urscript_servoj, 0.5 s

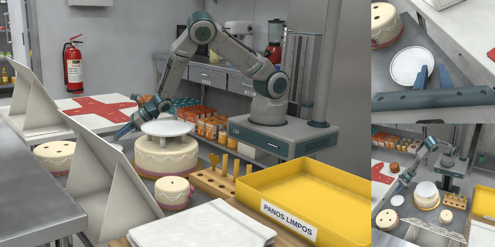R joints 11 51 -29 117 -21 -40 -147, 572 -342 58, 68 -40 -61, -50 -87 2, 22. Torso joints 512. Base. Camera 1225 993 557, -57 -77 -29, -81 59 2
servoj([0.1964, 0.8842, -0.5071, 2.0423, -0.3657, -0.7049, -2.5666])
rq_move(204)
set_torso([0.512])
set_base([0.000, 0.000, 0.0000])

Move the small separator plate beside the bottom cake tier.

servoj([0.2055, 0.9044, -0.5013, 2.0101, -0.3694, -0.6951, -2.5577])
set_base([0.006, 0.000, 0.0001])
